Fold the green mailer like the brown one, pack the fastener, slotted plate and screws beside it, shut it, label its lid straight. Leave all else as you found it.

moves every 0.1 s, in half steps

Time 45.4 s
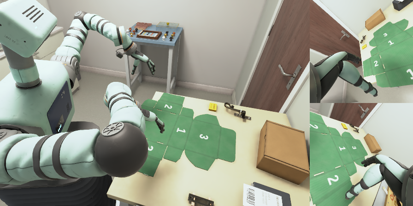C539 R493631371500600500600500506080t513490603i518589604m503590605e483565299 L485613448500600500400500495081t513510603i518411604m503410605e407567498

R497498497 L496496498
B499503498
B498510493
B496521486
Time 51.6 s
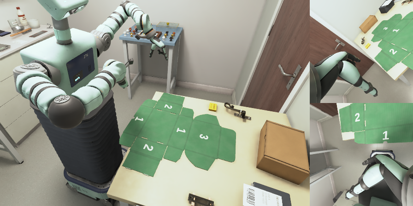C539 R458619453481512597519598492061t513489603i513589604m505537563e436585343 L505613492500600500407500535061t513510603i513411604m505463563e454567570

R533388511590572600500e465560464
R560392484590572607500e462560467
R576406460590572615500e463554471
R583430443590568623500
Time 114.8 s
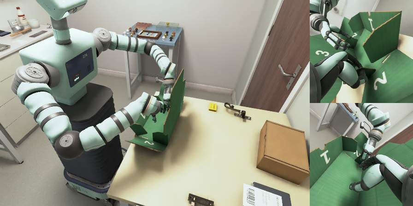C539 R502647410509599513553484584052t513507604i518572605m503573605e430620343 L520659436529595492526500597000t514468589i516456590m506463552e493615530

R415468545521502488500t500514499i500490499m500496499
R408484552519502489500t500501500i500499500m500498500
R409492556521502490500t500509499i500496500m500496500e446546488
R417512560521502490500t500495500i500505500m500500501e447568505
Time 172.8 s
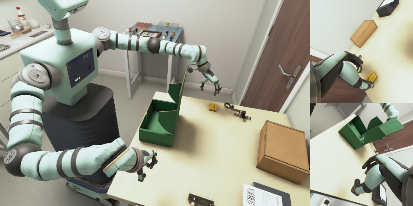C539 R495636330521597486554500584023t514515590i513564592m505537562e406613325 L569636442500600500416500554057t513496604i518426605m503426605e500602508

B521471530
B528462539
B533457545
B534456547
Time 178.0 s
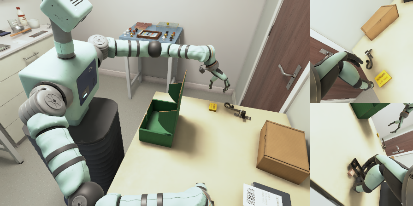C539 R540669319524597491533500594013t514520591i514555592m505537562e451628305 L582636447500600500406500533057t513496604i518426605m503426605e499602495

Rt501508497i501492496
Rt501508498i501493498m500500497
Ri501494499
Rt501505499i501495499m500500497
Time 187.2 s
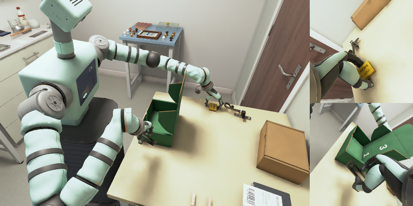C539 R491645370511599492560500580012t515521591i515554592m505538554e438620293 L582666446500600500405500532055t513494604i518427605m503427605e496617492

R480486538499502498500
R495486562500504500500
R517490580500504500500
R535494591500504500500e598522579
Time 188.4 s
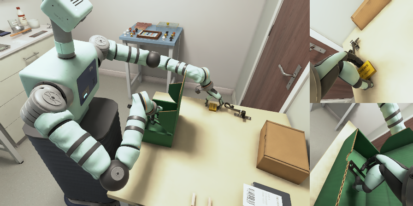C539 R503658408510599491564500577012t515521591i515554592m505538554e465634325 L582665446500600500405500532055t513494604i518427605m503427605e496617492

R500538497e477530504
R500528497
R502522499
R502520499
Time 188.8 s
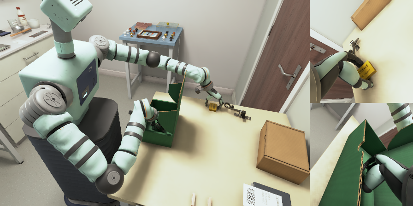C539 R504667408511599491564500577012t515521591i515554592m505538554e461639325 L582665446500600500405500532055t513494604i518427605m503427605e496616492

R500512497
hold
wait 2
R499498498
hold
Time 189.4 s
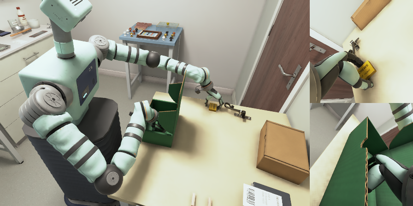C539 R504669407511599491564500577012t515522591i515555592m505538554e461640325 L582665446500600500405500532055t513494604i518427605m503427605e496617492

hold
hold
R497496500
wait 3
Rt499506497i501492496m500500499 Lt500496500i500504500m500503500
Rt500502499i500498499m500500499 Lt500495500i500506500m500505500
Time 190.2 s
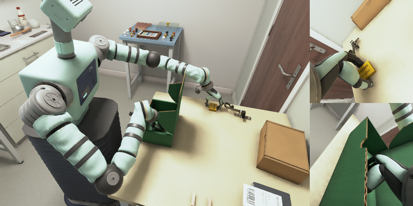C539 R504668407511599491564500577012t515522591i515555592m505538553e461640325 L582665446500600500405500532051t513493604i518429605m503429605e496616492

Rt500499500i500501500m500500501 Lt500495500m500505500
Rt500498500i500502500m500500501 Lt500495500i500505500m500505500
Rt500497500i500502500 Lt500496500i500505500m500505500
Rt499494500i499507500m500499503 Lt500496500i500505500m500505500
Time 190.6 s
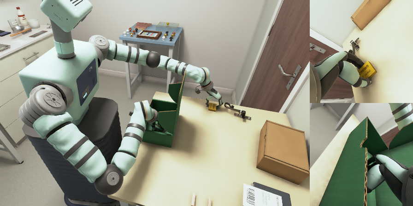C539 R504668407511599491564500577015t515519591i515557592m505538554e461640325 L582665446500600500405500532039t513487604i518435605m503435605e496616492

Ri499507499m500499505 Lt500496500i500505500m500505500
Rt499498499m500499506 Lt500501500i500505500m500505500
Rm500500505 Lt500497500i499501500m501500500
Lt500492499i499502499m500500499
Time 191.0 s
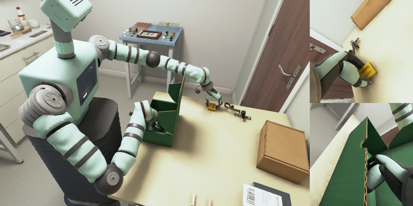C539 R504668407511599491564500577021t514516590i514563591m505537561e461640325 L582665446500600500405500532038t513488605i518438605m503438605e496616492

Rm500500502
Lt501492499i500504499m500503499
Li500505500
hold
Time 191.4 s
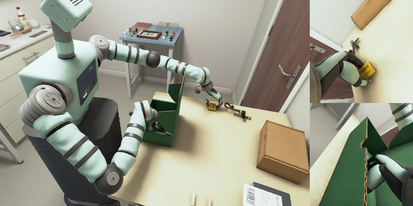C539 R504668407511599491564500577021t514516590i514563591m505537562e461640325 L582665446500600500405500532036t513486604i518437605m503437605e496616492

R497488500
R493446501
R486402502
R481386496
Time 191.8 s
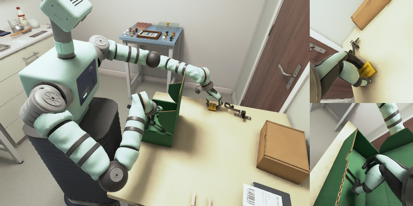C539 R503654407511599491564499577021t514516590i514563591m505537562e465634325 L582665446500600500405500532036t513486604i518437606m503437605e496616492

R476394478500502500500
R464428442503506503500
R454464408505508506500e449474415
R450486391504510507500e420486402
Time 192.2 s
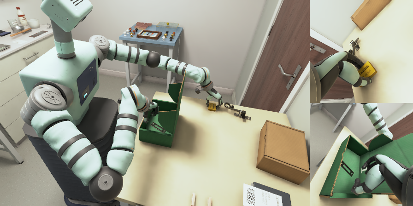C539 R495642393509599494568499574021t514516590i514563591m505537562e464623313 L582665446500600499405500532036t513486604i518437606m503437605e496616492

R450496388504510507500 L496496498
R455496388504508507500 Lt499493499
R465494388505508506500e373472418
R484488385504510505500e376470437
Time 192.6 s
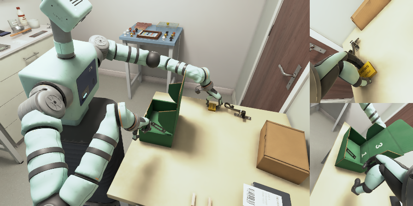C539 R487641372505600497572499570021t514516590i514563591m505537562e439618293 L582665446500600500405500532036t513486604i518437606m503437605e496617492

R503482382502510506500e391456451
R513478382504510507500e408452465
R515480393502508506500
R510488437
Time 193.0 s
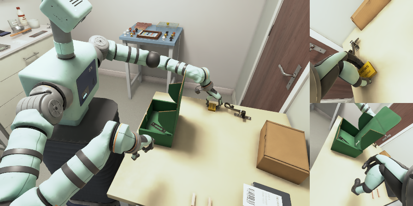C539 R489637347500600500576500565021t514516590i514563591m505537562e418609284 L582665446500600500405500532036t512486604i518438606m503437605e496617492

R503494479500502500500
R499496498
hold
hold
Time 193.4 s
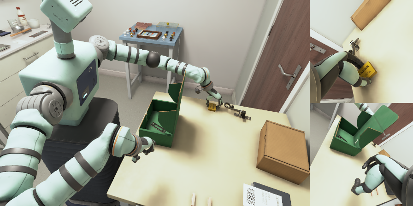C539 R489637345500600500577500564021t514516590i514563591m505537562e416608284 L582665446500600500405500532036t512486604i518438606m503437605e496617492

Le496518485
Le491534477
Le491538474
Le491536471
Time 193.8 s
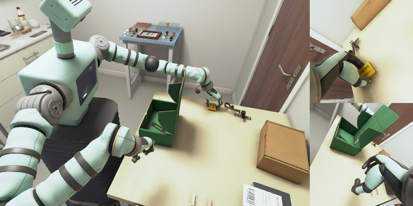C539 R489637344500600500577500564021t514516590i514563591m505537562e416608284 L582665446500600500405500532036t512486604i518438606m503437605e495622489

Le491534468
L498494501e491526468
L496482501e498512479
L496464501
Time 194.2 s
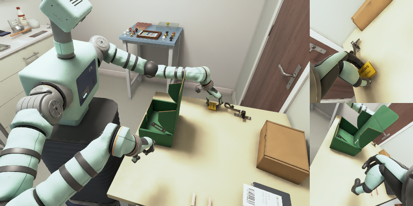C539 R489637344500600500577500564021t514516590i514563591m505537562e416608284 L582664446500600499405500532036t512486604i518438606m503437605e493628484

L493442504
L481424508
L450432519500504500500
L421450530500508500500t501493499m500502500
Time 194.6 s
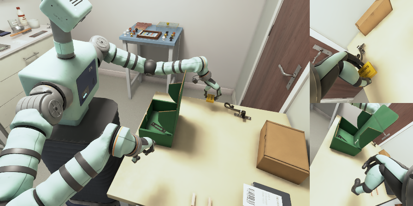C539 R489637344500600500577500564021t514516590i514563591m505537562e416608284 L577651447500600500406501533036t512486604i518438606m503437605e492628489

L405464536500508500500
L399472538500508503500
L399476538500508503500
L398478537500508503500
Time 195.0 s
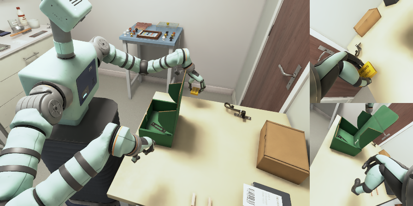C539 R489637345500600500577500564021t514516590i514563591m505537562e416608284 L553644456501600500408501539036t512486604i518437606m503437605e482636503

L398478537500510503500
L398478537500510503500
L396478535500508503500
L397478527500508503500e452492561
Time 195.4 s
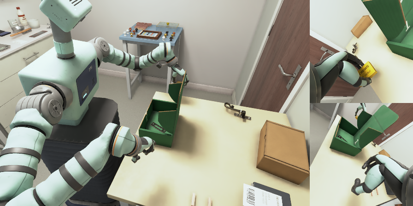C539 R489637345500600500577500564021t514516590i514563591m505537562e416608284 L531639464502600500411502545036t512486604i518437606m503437605e471637519

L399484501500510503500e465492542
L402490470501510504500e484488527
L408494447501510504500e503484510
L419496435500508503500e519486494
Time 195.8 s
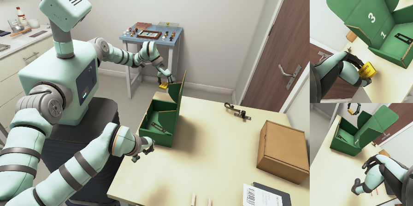C539 R489637345500600500577500564021t514516590i514563591m505537562e416608284 L511637456501600500414501551036t512486604i518437606m503437605e467635525

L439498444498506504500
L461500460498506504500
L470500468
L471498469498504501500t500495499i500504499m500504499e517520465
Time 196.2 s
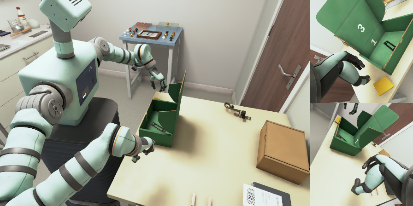C539 R489637345500600500577500564021t514516590i514563591m505537562e416608284 L503637448500600500415500553028t513480604i517441605m503439605e472633523

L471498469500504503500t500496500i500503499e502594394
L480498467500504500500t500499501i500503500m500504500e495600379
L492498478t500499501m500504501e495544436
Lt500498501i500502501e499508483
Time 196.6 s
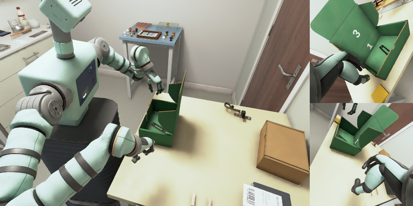C539 R489637344500600500577500564021t514516590i514563591m505537562e416608284 L500637442500600500417500555022t513478604i517444605m503443605e472647505

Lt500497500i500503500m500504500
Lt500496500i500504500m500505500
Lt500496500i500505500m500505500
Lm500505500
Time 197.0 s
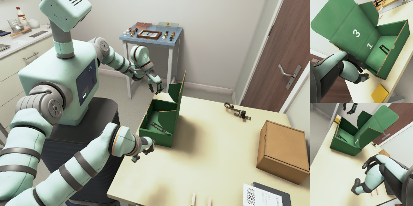C539 R489637345500600500577500564021t514516590i514563591m505537562e416608284 L500638442500600500417500555013t513474604i517449605m503448605e472647505

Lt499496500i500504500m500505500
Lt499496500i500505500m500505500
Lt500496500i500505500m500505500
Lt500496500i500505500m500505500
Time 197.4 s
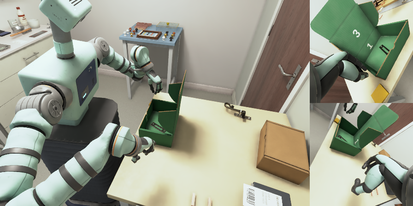C539 R489637344500600500577500564021t514516590i514563591m505537562e416608284 L500638442500600500417500555002t513469604i517454605m503455606e472647505

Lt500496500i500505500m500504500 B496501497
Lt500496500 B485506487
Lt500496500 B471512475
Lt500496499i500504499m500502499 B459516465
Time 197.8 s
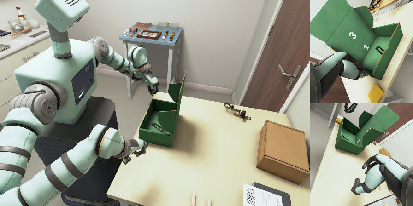C539 R478637344500600501580500560021t514516590i514563591m505537562e405608287 L494638440500600500420500560000t513466605i518457606m503458606e469647506

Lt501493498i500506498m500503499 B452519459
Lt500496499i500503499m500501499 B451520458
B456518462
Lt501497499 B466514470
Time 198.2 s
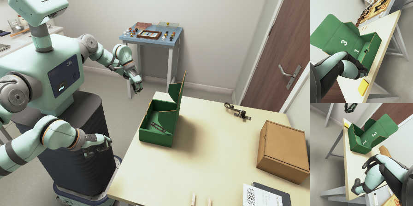C539 R447636348501600500587499550021t514516590i514563591m505537562e370608299 L474637442501600500427501569000t512466605i518458605m503459605e460647508

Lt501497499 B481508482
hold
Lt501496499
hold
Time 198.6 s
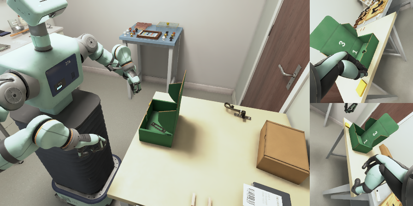C539 R445637347500600500588500548021t514516590i514563591m505537562e362608303 L474638441500600500429500570000t512466605i518458605m503459605e458648508

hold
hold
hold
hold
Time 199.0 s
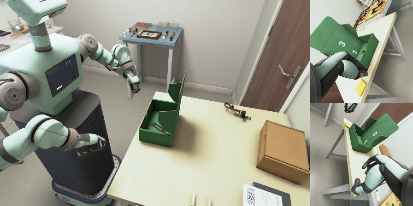C539 R444636348500600500588500548021t514516590i514563591m505537562e361608302 L473637442500600500429500570000t512466605i518458605m503459605e458647508

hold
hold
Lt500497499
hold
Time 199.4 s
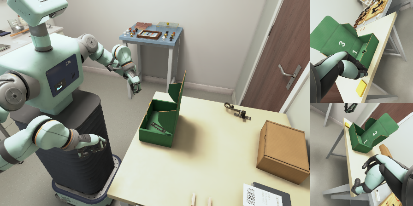C539 R445637348500600500588500548021t514516590i514563591m505537562e362608302 L474638441500600500429500570000t512466605i518458605m503459605e458647508

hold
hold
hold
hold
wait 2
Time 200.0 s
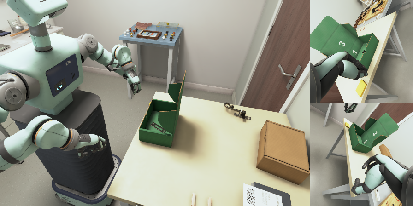C539 R445637348500600500588500548021t514516590i514563591m505537562e362608302 L473638441500600500429500570000t512466605i518458605m503459605e458647508

hold
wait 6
L524502516500490500500t500499499i500499500m500498500e497496518
L550506531500478500500t500511501i501487503m500488502e497490537
L558508537500474500500t500525501i501473502m500474502e494490536
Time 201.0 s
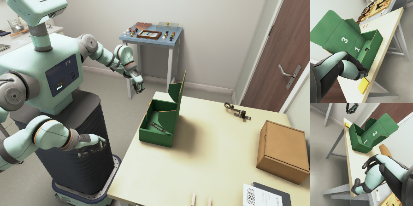C539 R445637348500600500588500548021t514516590i514563591m505537562e362608302 L479638444500600500423500564000t512468605i518457606m503455605e458646512

L559510536500474500500t501528499i500472500m500473500e490500522
L559508536502474499500t501520499i499479498e488508508
L558508535500474497500i499487497m500489499e487512500
L553514531499476498500i500493498e486516496
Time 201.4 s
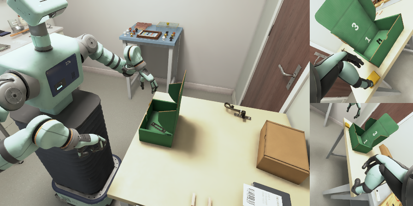C539 R445637348500600500588500548021t514516590i514563591m505537562e361608302 L492641452500600500412500548053t513494605i518428606m503429605e456647516

L544520528500480500500e484518493
L527528519502488499500e477524491
L509532508
L500522503
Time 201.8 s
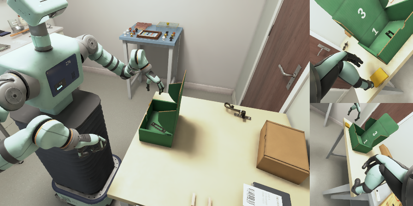C539 R445637348500600500588500548021t514516590i514563591m505537562e361608302 L499647456500600500408500540058t513496605i518425605m503426606e451651514

hold
hold
hold
Le507488515
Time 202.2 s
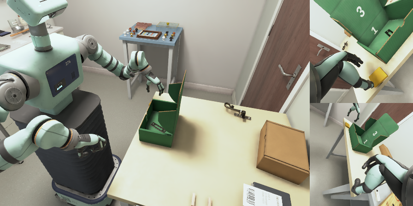C539 R445637348500600500588500548021t514516590i514563591m505537562e362608302 L499648456500600500408500540058t513496605i518425605m503426606e450652514

Le520460546
Le529438565
Le530426566
L497496500e529420559
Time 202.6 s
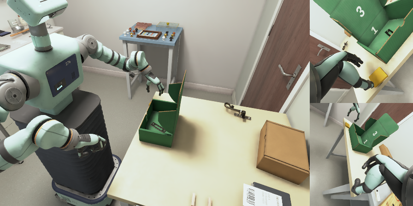C539 R445637348500600500588500548021t514516590i514563591m505537562e361608302 L499648456500600501408500539058t513496605i518425605m503426606e455640526

L497496500e526418549
Le521422540
Le512450524
hold
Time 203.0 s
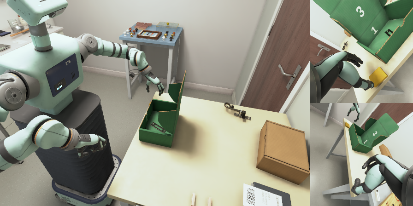C539 R445637348500600500588500548021t514516590i514563591m505537562e361608302 L499648456500600501408500540058t513496605i518425605m503426606e460625535

hold
L500530500
L500560500
L500558500
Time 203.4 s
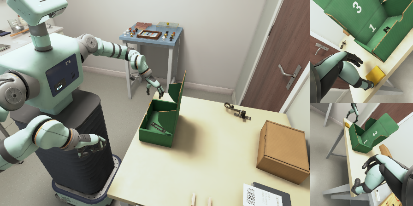C539 R445637348500600500588500548021t514516590i514563591m505537562e362608302 L499653455500600500408500540058t513496605i518425605m503426606e457629535

L498544501
L497532500
L497524500
L498520501
